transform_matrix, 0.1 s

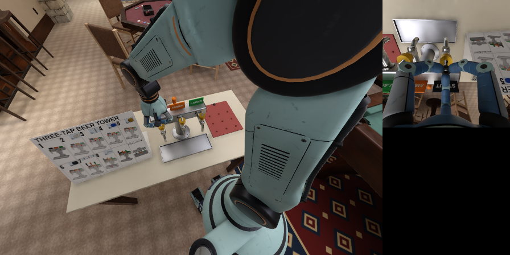R 375 144 279, 0 0 -100, 66 75 0, 13, tips 0 -15 132, 12 7 132, -13 6 132. Base. Camera 33 176 741, 46 -26 -85, -49 -87 0
matrix: -0.753 0.658 0.004 0.375 0.658 0.753 0.001 0.144 -0.002 0.003 -1.000 0.279; gripper: 0.013; thumb: 0.000 -0.015 0.132; index: 0.012 0.007 0.132; middle: -0.013 0.006 0.132
base: 0.000 0.000 0.000

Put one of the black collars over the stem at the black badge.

matrix: -0.753 0.658 0.004 0.375 0.658 0.753 0.001 0.144 -0.002 0.003 -1.000 0.274; gripper: 0.000; thumb: 0.000 -0.012 0.131; index: 0.009 0.005 0.130; middle: -0.010 0.004 0.130
